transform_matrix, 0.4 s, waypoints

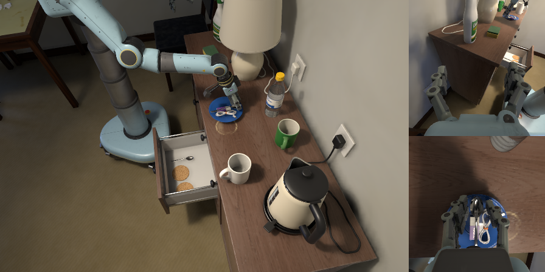R 571 -427 813, 33 -7 -94, 8 -99 11, 36. L 448 344 872, 45 -84 -31, -87 -48 5, 104. Camera 342 -1164 1661, 6 58 -81, 98 -18 -6
right matrix: 0.942 0.079 0.327 0.571 0.109 -0.991 -0.074 -0.427 0.318 0.106 -0.942 0.813; gripper: 0.036
left matrix: 0.193 -0.874 0.446 0.448 -0.244 -0.483 -0.841 0.344 0.950 0.053 -0.307 0.872; gripper: 0.104

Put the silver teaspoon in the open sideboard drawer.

right matrix: 0.941 0.079 0.329 0.572 0.110 -0.991 -0.076 -0.427 0.320 0.107 -0.941 0.808
left matrix: 0.192 -0.874 0.446 0.448 -0.244 -0.483 -0.841 0.344 0.950 0.053 -0.306 0.872
